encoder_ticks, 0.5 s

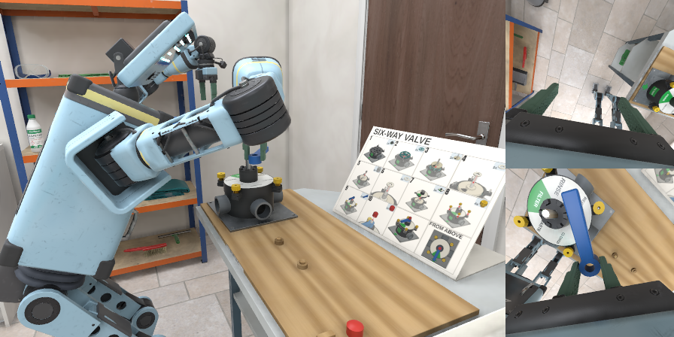R joints 148 53 -95 120 115 -97 23, 403 -230 222, 0 1 -100, 70 -72 -1, 35. L joints 154 48 -93 85 -67 115 -138, 489 317 345, 0 0 -100, 0 -100 0, 110. Torso joints 388. Base. Camera -23 -1013 442, 45 85 -28, 88 -48 -3
3733,2656,968,3413,3358,943,2312,35,3803,2593,990,3016,1289,3358,477,110,388,0,0,2048

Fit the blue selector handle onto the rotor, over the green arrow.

3698,2535,999,3353,3349,960,2123,0,3804,2593,991,3016,1290,3358,477,110,388,0,0,2048
